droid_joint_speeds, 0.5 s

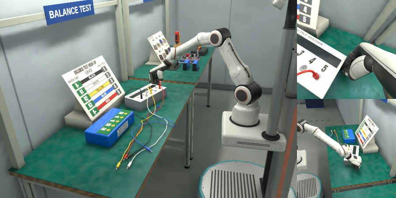R joints 37 31 88 28 45 -54, 679 -306 37, 3 26 -96, 96 -27 -4, 0, tips 18 53 175, 29 67 175, 6 72 177, -18 74 173, -39 76 155. Torso joints 378. Base. Camera 229 1412 756, 26 -87 -42, -96 -26 -5

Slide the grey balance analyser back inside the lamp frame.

[-0.12, 0.17, -0.26, -0.08, 0.17, -0.07, 1.00, 0.000, 0.000, 0.000, 0.000, 0.002, -0.001, 0.000, 0.000, 0.000, 0.000, 0.000, 0.000, 0.000, 0.000, 0.000, 0.000, 0.000, 0.001, 0.001]
